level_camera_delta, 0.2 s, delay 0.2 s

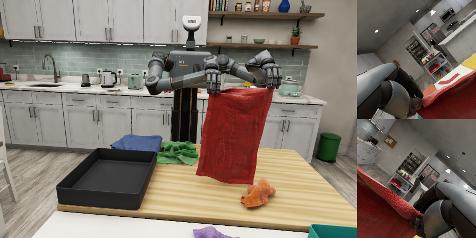R 171 160 999, -4 88 -48, -7 -48 -87, 4, tips 17 44 120, 25 64 125, 6 64 125, -13 57 122. L 411 124 990, -2 87 -49, 7 49 87, 0, tips 17 -46 121, 24 -57 124, 6 -57 124, -13 -52 121. Base. Camera 1388, 1 28 96, 100 -3 0

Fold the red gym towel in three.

R503542551504500500496t504521489i498480493m500488495r500499500 L503547553503500500500t504476487i499518492m500509496r500500500 B500500500
